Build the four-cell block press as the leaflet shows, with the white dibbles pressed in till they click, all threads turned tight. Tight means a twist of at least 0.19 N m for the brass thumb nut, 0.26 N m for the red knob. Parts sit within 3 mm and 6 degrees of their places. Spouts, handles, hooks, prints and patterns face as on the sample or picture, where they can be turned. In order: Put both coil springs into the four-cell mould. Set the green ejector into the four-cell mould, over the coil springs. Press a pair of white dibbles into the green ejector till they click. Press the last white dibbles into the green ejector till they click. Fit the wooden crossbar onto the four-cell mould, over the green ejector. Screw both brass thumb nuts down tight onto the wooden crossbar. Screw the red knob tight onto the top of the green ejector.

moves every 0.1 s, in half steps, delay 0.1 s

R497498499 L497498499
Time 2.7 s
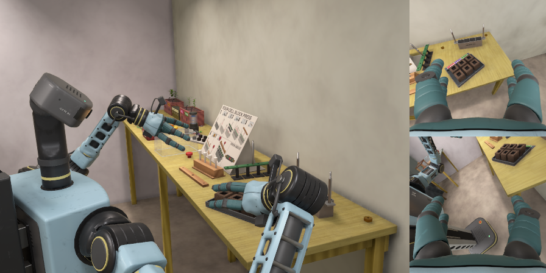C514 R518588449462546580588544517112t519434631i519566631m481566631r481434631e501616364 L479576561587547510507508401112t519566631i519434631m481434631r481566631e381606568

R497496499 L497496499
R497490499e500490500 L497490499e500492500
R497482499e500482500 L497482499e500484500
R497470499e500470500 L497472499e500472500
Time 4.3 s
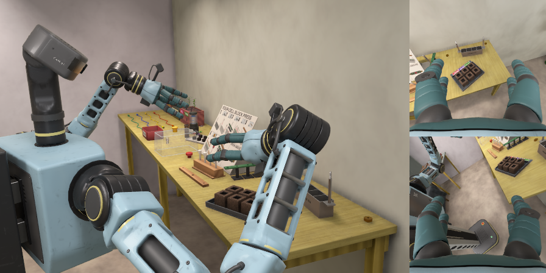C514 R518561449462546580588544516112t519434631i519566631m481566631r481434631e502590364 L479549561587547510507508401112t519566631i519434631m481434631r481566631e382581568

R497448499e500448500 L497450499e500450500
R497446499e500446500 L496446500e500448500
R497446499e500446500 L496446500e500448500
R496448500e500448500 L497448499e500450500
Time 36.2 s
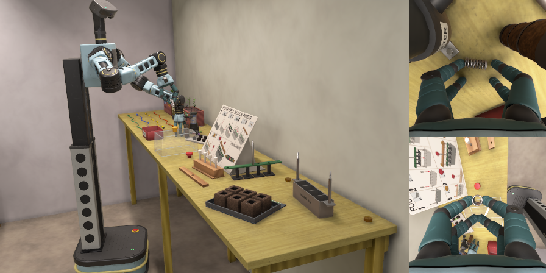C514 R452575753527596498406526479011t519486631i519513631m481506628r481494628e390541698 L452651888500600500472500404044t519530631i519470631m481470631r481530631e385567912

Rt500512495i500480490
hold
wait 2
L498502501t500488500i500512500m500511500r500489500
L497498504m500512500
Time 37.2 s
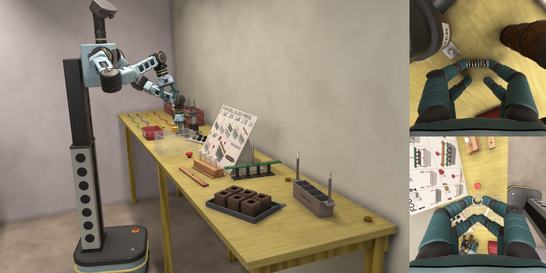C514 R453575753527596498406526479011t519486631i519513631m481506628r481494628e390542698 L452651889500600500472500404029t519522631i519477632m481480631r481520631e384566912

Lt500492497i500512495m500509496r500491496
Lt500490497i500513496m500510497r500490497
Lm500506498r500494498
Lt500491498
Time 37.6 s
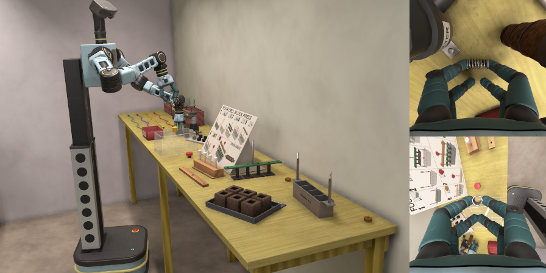C514 R453575753527596498406526479011t519486631i519513631m481506628r481494628e390541698 L452651889500600500473500404026t519520630i519478630m481489627r481511627e384566912

Li500514496
hold
L494490501
L487474502500502500500
L480462492
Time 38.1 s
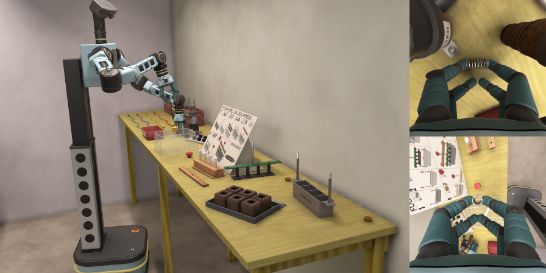C514 R453575753527596498406526479011t519486631i519513631m481506628r481494628e390541698 L451650889500600500473500404026t519520630i519478631m481491627r481509627e384566913

L477458471498506501500
L472458440498510501500
L468462411500514500500
L462470389500518500500
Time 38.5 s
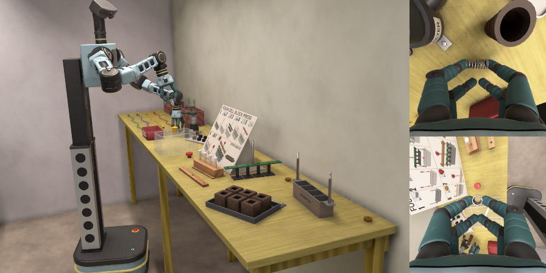C514 R453575753527596497406526479011t519486631i519513631m481506628r481494628e390541698 L447643883500600500469500405026t519520630i519478631m481491627r481509627e382565916

L455482379500522500500
L446496379499526503500
L438510381498528501500e504530455
L440520394498528501500e500530455
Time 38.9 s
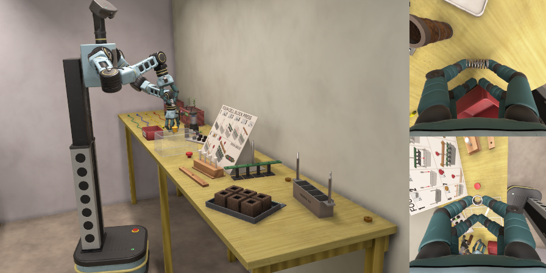C514 R453575753527596498406526479011t519486631i519513631m481506628r481494628e390541698 L440640862500600500456500410026t519520630i519478631m481491627r481509627e383567912

L445530413500524500500
L460536439500518500500
L476540465500512500500
L488536486
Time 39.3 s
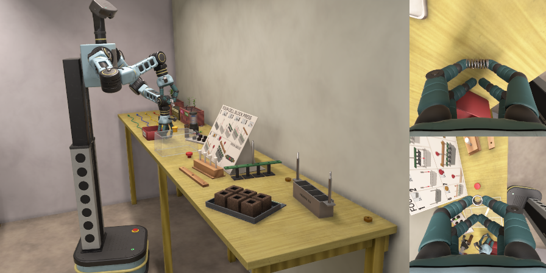C514 R453575753527596498406526479011t519486631i519513631m481506628r481494628e390541698 L431647847500600500444500417026t519520630i519478631m481491627r481509627e383573904

L494528496
L496518502
hold
L498502501
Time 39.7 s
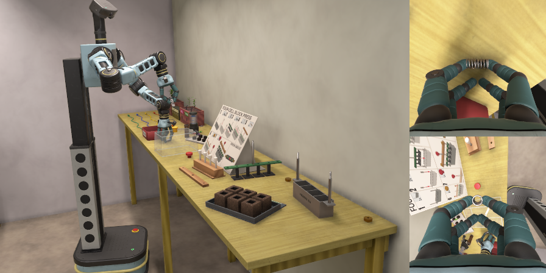C514 R453575753527596498406526479011t519486631i519513631m481506628r481494628e390541698 L431651846500600500443500418026t519520630i519478631m481491627r481509627e383574902

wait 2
Lt500495499i500508498
Lt500501500i500499500
Lt500502500i500498500m500498500r500502500
Lt500504500i500496500m500495501r500505501
Lt500510500i500490500m500485502r500515502
Lt500510500i500490500m500483503r500516503
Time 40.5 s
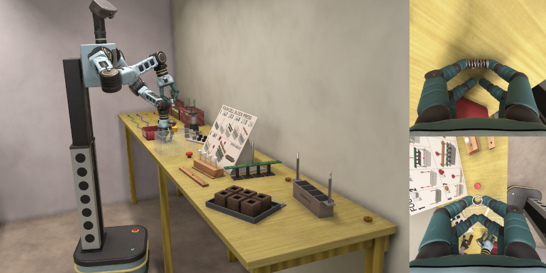C514 R453575753527596498406526479011t519486631i519513631m481506628r481494628e390541698 L431651846500600500443500418031t519523631i519475631m481489627r481511627e383574902

Lt500506500i500495500m500485503r500515503
Lm500490502r500510502
Li500501500
Lm500497501
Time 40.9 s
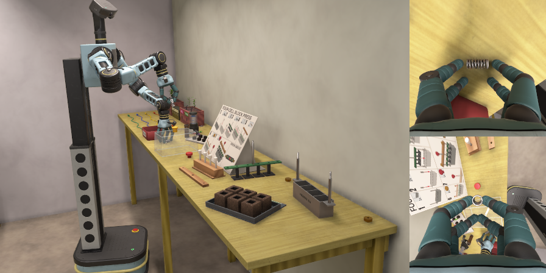C514 R453575753527596498406526479011t519486631i519513631m481506628r481494628e390541698 L431651846500600500443500418047t519531631i519468631m481473630r481527630e383574902

Lr500502500
hold
Lm500499500
hold
L498486501
L498464501
L496434497504512496500
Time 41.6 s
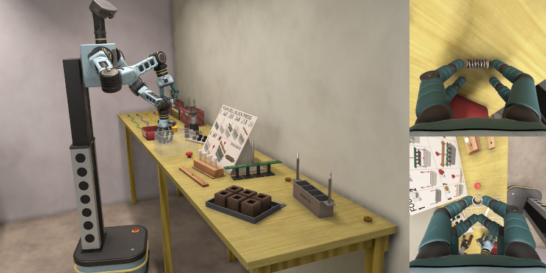C514 R453575753527596498406526479011t519486631i519513631m481506628r481494628e390541698 L431650846500600500443500418047t519531631i519468631m481469631r481531631e383574902

L494404492513534491500
L494394483528560488500
L490404476540582486500
L491428473548590489500e580452467
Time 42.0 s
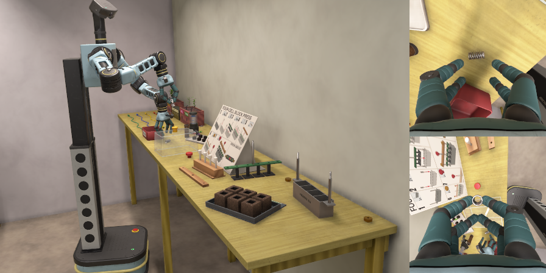C514 R453575753527596498406526479011t519486631i519513631m481506628r481494628e390541698 L430636845505600506430508429047t519531631i519468631m481469631r481531631e386570905

L490452471550588493500e591438454
L493476477550582497500e596428441
L492494479550576502500e587428425
L492512479555574506500e573436405
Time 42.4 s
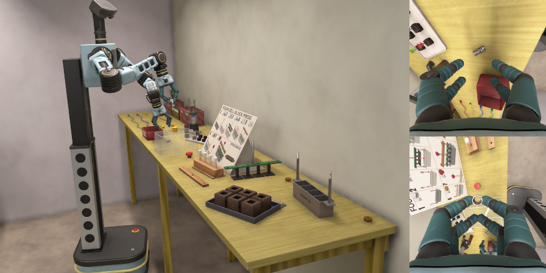C514 R453575753527596498406526479011t519486631i519513631m481506628r481494628e390541698 L429627840519594528406526477047t519531631i519468631m481469631r481531631e400561898

L491526478562578511500e556450380
L493536477565576514500
L494540479562568516500
L495534480550552515500
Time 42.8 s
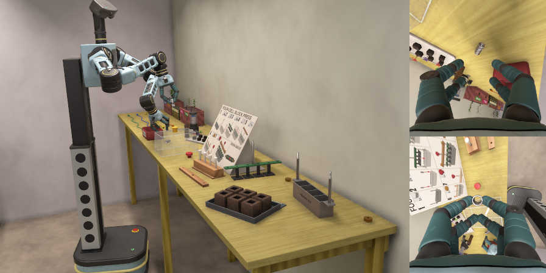C514 R453575753527596497406526479011t519486631i519513631m481506628r481494628e390541698 L429630837532582548407519530047t519531631i519468631m481469631r481531631e411552879

L495524487535534512500
L495514494520520508500
hold
L496502502
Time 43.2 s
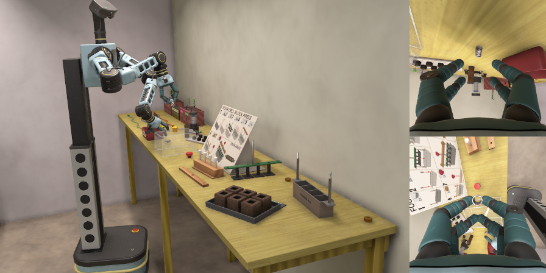C514 R453575753527596498406526479011t519486631i519513631m481506628r481494628e390542698 L428635834540571558417501555047t519531631i519468631m481469631r481531631e409554866

hold
L498500501
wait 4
L496500504
hold
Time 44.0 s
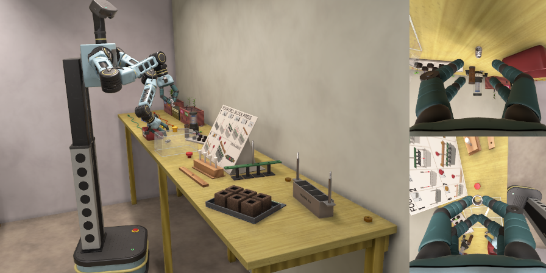C514 R453575753527596498406526479011t519486631i519513631m481506628r481494628e390541698 L428635834540571558418500557047t519531631i519468631m481469631r481531631e409554866

hold
hold
L502512513t500495500i500505500m500505500r500496500
L510526524
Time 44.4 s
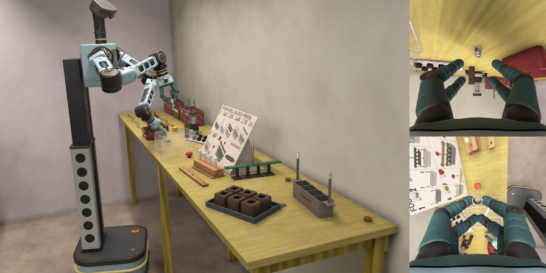C514 R453575753527596498406526479011t519486631i519513631m481506628r481494628e390541698 L428636834540571558418500557047t519531631i519468631m481469631r481531631e409554866

L516542537i500505500m500505500r500496500
Rt500513495i500480491 L522548543t500495500i500505500m500505500r500496500
L522548543500500500500i500504500r500496500
L522542538t500496499i500507498m500507498r500494499
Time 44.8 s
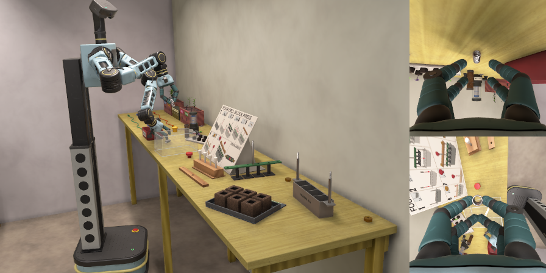C514 R453575753527596498406526479011t519486631i519513631m481506628r481494628e390542698 L431643840540571558417500556034t519525631i519474631m481475631r481526631e408556868

L516530528t500486495i500522492m500522492r500478493
L509520518t500496499i500507498m500507498r500494499
Lt500503502i500495502m500495502r500504502
L501504506t500508503i500488504
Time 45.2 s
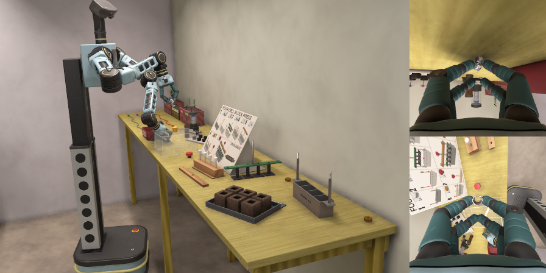C514 R453575753527596498406526479011t519486631i519514631m481506628r481494628e390541698 L434648845540571559417500556014t519517629i519486628m481488628r481514628e407558869

hold
Lt500504501
Lt500503501
Li500496501
hold
Lt501503501
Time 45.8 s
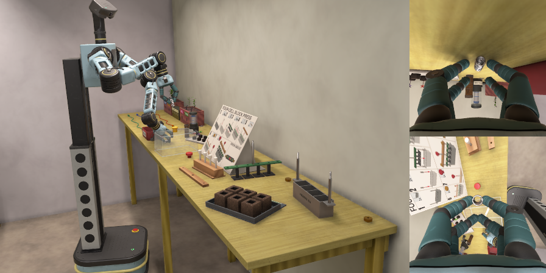C514 R453575753527596498406526479011t519486631i519514631m481506628r481494628e390542698 L434648845540571558417500556030t519523631i519477631m481477631r481523631e407558870

Li500496502
hold
L497502504500504500500i500496501
L494502505500510500500
L493502508500514500500
L493504508500514500500t500502500
Li500499500
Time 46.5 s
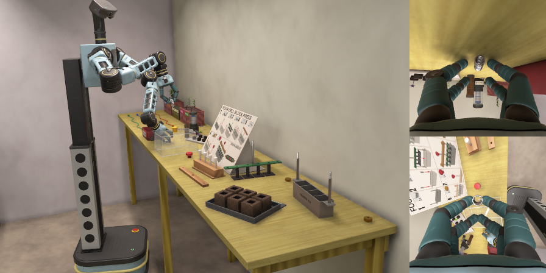C514 R453575753527596498406526479011t519486631i519514631m481506628r481494628e390542698 L434648845542571556420500560032t519523631i519475632m481477631r481523631e408557871

hold
L496502504500502500500i500501500
Li500502500
Li500503500
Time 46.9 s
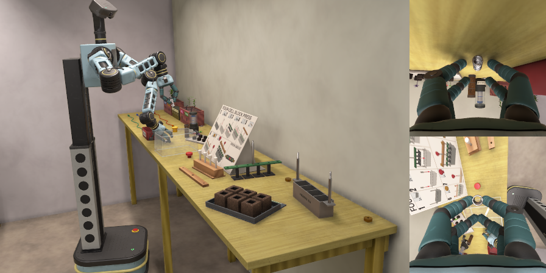C514 R453575753527596498406526479011t519486631i519514631m481506628r481494628e390541698 L434648846545571555422500563034t519524631i519473632m481477631r481523631e408557871

Lt500501501i500504500
Li500505500
Li500505499
Li500505499
Lt500501500i500505499
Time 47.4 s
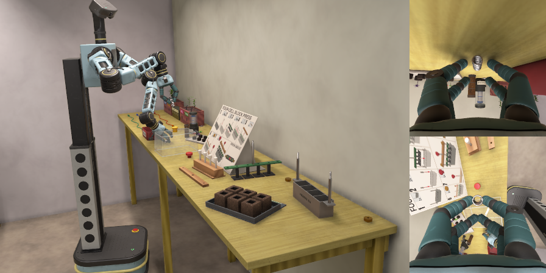C514 R453575753527596498406526479011t519486631i519514631m481506628r481494628e390542698 L434648846545571554423500563031t518523632i519476632m481477631r481523631e408557872

Lt500494500i500508499m500506500r500494500
Lt500496499i500503499m500503499r500497499
L499502503502500499500t500493498i500508497m500509497r500491497
Lt500489496i500514495m500515495r500485495
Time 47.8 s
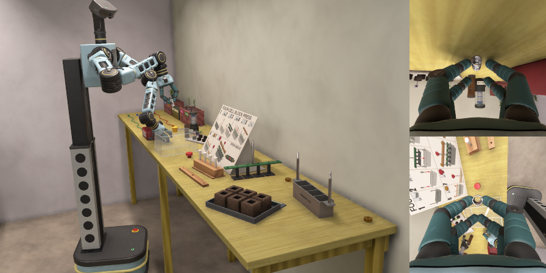C514 R453575753527596498406526479011t519486631i519514631m481506628r481494628e390542698 L434648846545571555423500563023t518520631i519481630m481481631r481519631e408557872

L498500501t500489497i500515495m500516495r500484495
Li500512496
Lt500495499i500507498m500502500r500498500
Lt500498500i500503500m500496502r500504502
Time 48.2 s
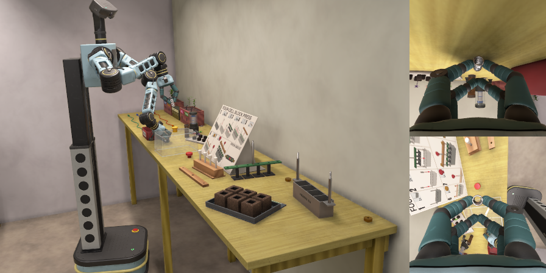C514 R453575753527596498406526479011t519486631i519514631m481506628r481494628e390541698 L434648846545570555423500563012t518515630i519487629m481494627r481507627e408557871

hold
hold
L499498503498500501500t500496499i500506499m500500501r500500501
hold
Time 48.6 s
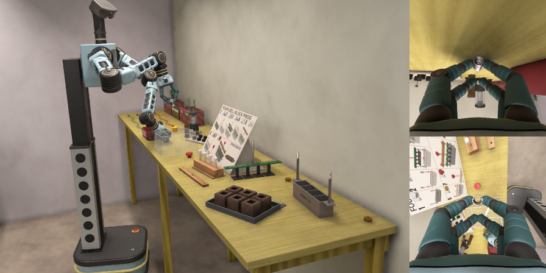C514 R453575753527596498406526479011t519486631i519514631m481506628r481494628e390541698 L434648846545570555423500563013t518515630i519486630m481490629r481510629e408557871

hold
L498498501
hold
hold
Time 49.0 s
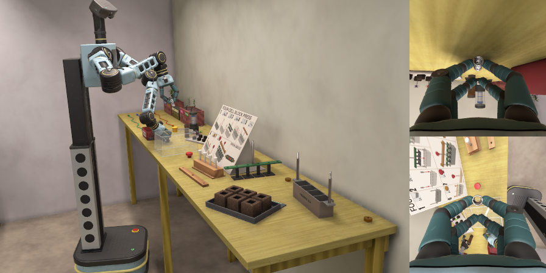C514 R453575753527596498406526479011t519486631i519514631m481506628r481494628e390541698 L434648846545571555423500563013t518515630i519486631m481491629r481509629e408557872

hold
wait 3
L498476501
L498450501497500499500
L501416497491498500500i500507497m500501499r500499499e528452542
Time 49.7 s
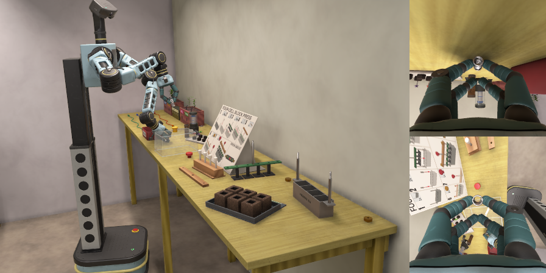C514 R453575753527596498406526479011t519486631i519514631m481506628r481494628e390541698 L434647846545571555423500563013t518515630i519486631m481491629r481509629e409556872

L506390495481496498500t500495499i500509497m500502499r500497499e532436560
L516372487462490499500t500494498i500510496m500504498r500496498e528424587
L524366481444486499500t500492498i500512496m500505498r500495498e518414607
L530364476431482501500t501491497i500513494m500506497r500494497e502418615
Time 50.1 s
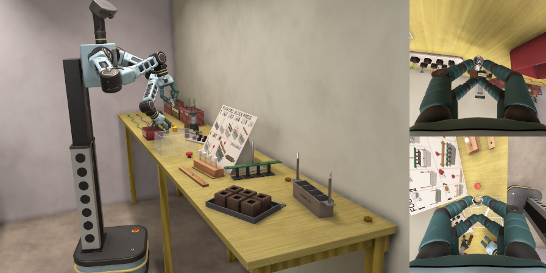C514 R453575753527596498406526479011t519486631i519514631m481506628r481494628e390542698 L435631844544576547421507561012t518515631i519486630m481492628r481507629e414546882

L533364472426480504500i500515494m500507497r500493497
L534364469423478507500t500490496i500515493
L534368469424478509500r500493497
L531380473433480509500
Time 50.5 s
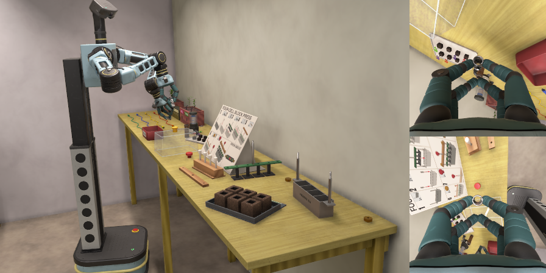C514 R453575753527596498406526479011t519486631i519514631m481506628r481494628e390541698 L440608839538591516415528544011t519514631i519487630m481494628r481506628e413533902

L526402480444482508500
L516436487464488505500
L506468495481494503500
hold
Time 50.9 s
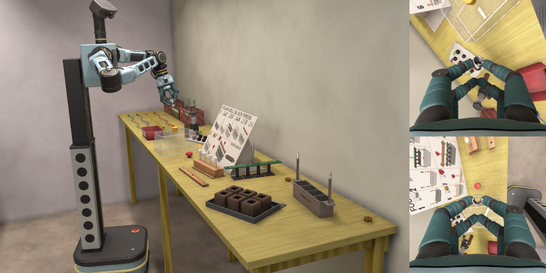C514 R453575753527596498406526479011t519486631i519514631m481506628r481494628e390541698 L445591834533594488409535524011t518514630i519487630m481494628r481506628e407528914

Lt500494498i500511496m500502499r500498499
Lt500497500i500507498m500498501r500502501
Lt500497499
Li500507497 B501498499
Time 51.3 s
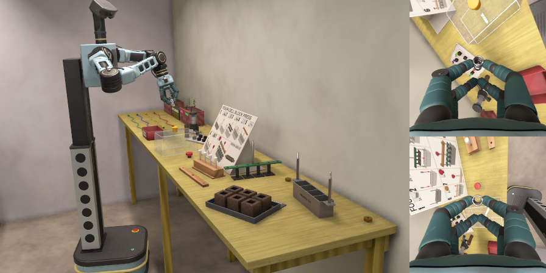C514 R453575753527596498406526479011t519486631i519514631m481506628r481494628e390541698 L445589834533593486409535522012t518515631i519486631m481493628r481507628e406527915

B502491499
B503480499
B504468500
B506459499
